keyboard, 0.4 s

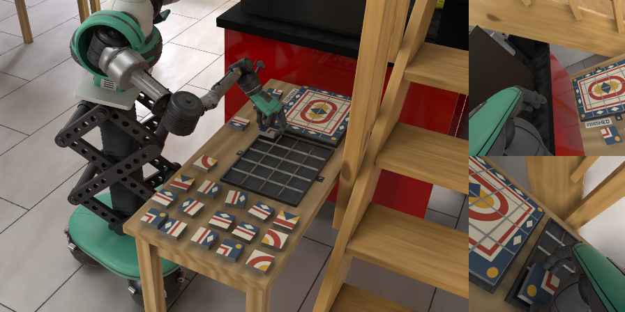R 125 1034 1552, -1 100 -1, 88 0 -48, 51, tips 15 14 124, 23 79 126, 6 79 125, -10 43 56, -22 42 51. L 140 699 1894, 0 100 0, -99 0 15, 96, tips 15 12 123, 21 -106 124, 4 -106 125, -13 -107 122, -28 -104 102. Camera 1081, 0 60 80, 100 -1 0

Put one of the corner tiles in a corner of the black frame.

R> d1 f15 k1 x15 thumb 0 2 -1 index 0 -1 0 middle 0 -1 -1
